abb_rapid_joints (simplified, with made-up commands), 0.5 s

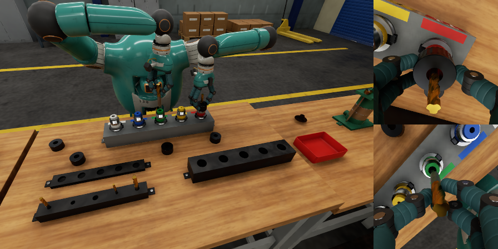R joints 144 42 -81 107 -56 90 46, 343 17 202, -1 -8 -100, -66 -75 7, 0, tips 0 -9 145, 12 13 148, -12 1 143. L joints 120 83 -73 135 -68 88 -173, 351 190 126, 1 0 -100, -31 95 -1, 37, tips 0 28 145, 12 -27 146, -12 -27 146. Torso joints 408. Base. Camera 969 -61 549, -74 22 -63, 26 96 3
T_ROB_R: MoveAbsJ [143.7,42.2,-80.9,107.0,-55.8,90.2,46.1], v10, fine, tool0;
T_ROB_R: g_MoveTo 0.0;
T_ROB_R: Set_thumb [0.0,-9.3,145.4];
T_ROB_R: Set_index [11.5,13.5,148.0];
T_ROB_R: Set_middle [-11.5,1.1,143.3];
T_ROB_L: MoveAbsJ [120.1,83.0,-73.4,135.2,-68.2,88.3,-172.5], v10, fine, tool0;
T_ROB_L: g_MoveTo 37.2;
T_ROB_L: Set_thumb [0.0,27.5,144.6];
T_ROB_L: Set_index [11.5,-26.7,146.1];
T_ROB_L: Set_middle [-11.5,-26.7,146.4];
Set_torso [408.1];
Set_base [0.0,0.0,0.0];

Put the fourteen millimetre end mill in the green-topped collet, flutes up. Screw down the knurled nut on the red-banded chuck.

T_ROB_R: MoveAbsJ [142.2,42.3,-81.7,107.3,-57.5,89.3,45.6], v40, fine, tool0;
T_ROB_R: Set_thumb [0.0,0.7,141.2];
T_ROB_R: Set_index [11.5,-2.5,141.0];
T_ROB_R: Set_middle [-11.5,0.1,142.7];
T_ROB_L: g_MoveTo 22.4;
T_ROB_L: Set_thumb [0.0,-1.7,132.8];
T_ROB_L: Set_index [11.5,-3.9,138.2];
T_ROB_L: Set_middle [-11.5,-2.7,138.5];
Set_base [-0.1,0.1,0.0];
